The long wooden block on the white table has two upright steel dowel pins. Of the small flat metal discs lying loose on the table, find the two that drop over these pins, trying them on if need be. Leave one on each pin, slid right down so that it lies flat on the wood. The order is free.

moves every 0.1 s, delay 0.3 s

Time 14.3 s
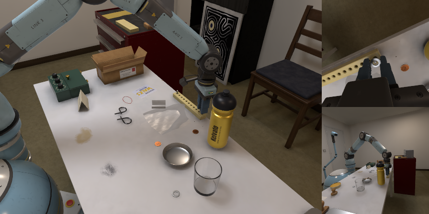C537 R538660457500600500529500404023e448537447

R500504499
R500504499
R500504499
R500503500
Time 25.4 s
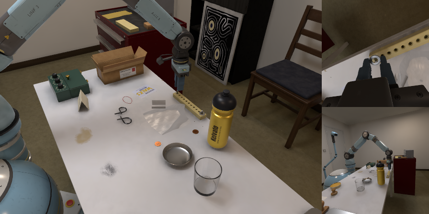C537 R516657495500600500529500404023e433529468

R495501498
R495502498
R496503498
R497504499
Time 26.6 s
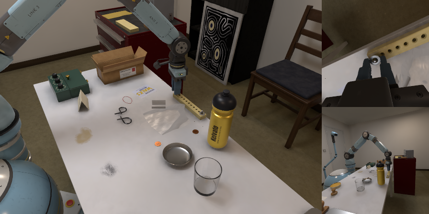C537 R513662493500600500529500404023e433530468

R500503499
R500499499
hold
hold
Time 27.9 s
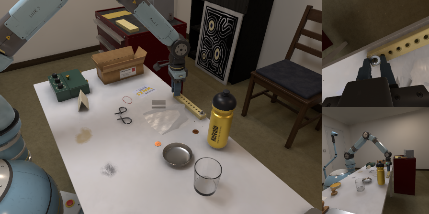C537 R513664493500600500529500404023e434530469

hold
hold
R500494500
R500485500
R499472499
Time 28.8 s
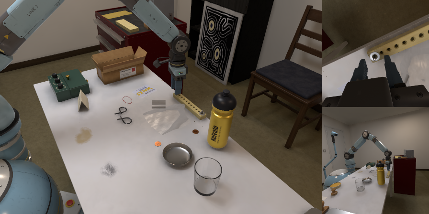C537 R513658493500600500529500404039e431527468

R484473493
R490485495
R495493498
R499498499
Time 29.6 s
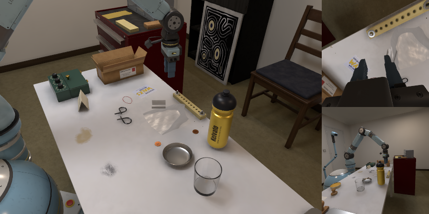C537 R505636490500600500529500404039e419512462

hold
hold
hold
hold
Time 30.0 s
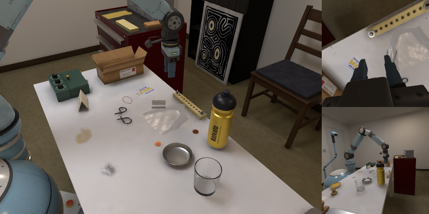C537 R505636490500600500529500404039e419512462

hold
hold
hold
hold
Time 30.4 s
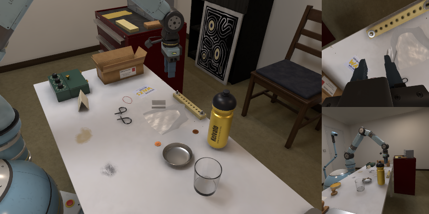C537 R505636490500600500529500404039e419512462

done
